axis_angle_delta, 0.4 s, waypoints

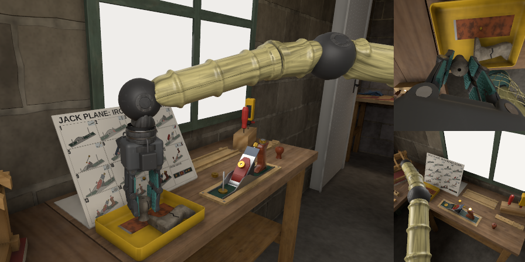R 985 106 105, -1 0 -100, -77 -64 1, 33. Base. Camera 773 659 426, 17 -95 -26, -98 -18 3

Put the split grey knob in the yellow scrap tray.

position: 0.1 0.2 -0.4; rotation: -0.10 -0.99 0.05 0.2; gripper: 2.4
base: 0.0 0.0 0.0
